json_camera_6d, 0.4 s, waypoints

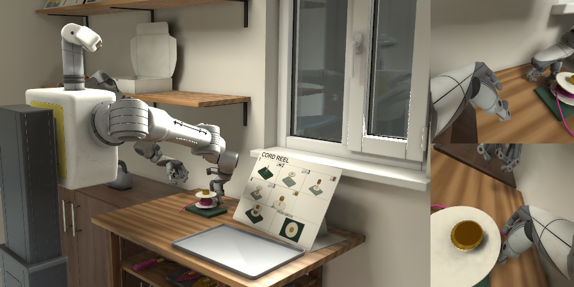R 6 262 2150, 1 100 10, -33 -9 94, 17, tips 16 27 122, 18 74 124, 7 47 80, -11 43 71. L -158 177 2231, 35 91 -22, -75 13 -64, 17, tips 16 -27 122, 17 -74 123, 7 -47 80, -11 -43 71. Base. Camera 673, -1 -98 -19
{"right": {"position": [0.006, 0.262, 2.150], "rotation": [-0.942, 0.043, -0.331, -0.334, -0.089, 0.938], "gripper": 0.017, "thumb": [0.016, 0.027, 0.122], "index": [0.018, 0.074, 0.124], "middle": [0.007, 0.047, 0.080], "ring": [-0.011, 0.043, 0.071]}, "left": {"position": [-0.158, 0.177, 2.231], "rotation": [0.556, -0.392, -0.733, -0.755, 0.132, -0.642], "gripper": 0.017, "thumb": [0.016, -0.027, 0.122], "index": [0.017, -0.074, 0.123], "middle": [0.007, -0.047, 0.080], "ring": [-0.011, -0.043, 0.071]}, "base": [0.000, 0.000, 0.000]}

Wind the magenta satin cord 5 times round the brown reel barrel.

{"right": {"position": [-0.001, 0.261, 2.154], "rotation": [-0.937, 0.048, -0.345, -0.348, -0.084, 0.934], "gripper": 0.016, "thumb": [0.016, 0.027, 0.122], "index": [0.018, 0.073, 0.124], "middle": [0.006, 0.047, 0.080], "ring": [-0.011, 0.043, 0.071]}, "left": {"position": [-0.175, 0.208, 2.137], "rotation": [0.812, -0.382, -0.442, -0.411, 0.162, -0.897], "gripper": 0.017, "thumb": [0.016, -0.027, 0.122], "index": [0.017, -0.074, 0.123], "middle": [0.007, -0.047, 0.080], "ring": [-0.011, -0.043, 0.071]}, "base": [0.000, 0.000, 0.000]}
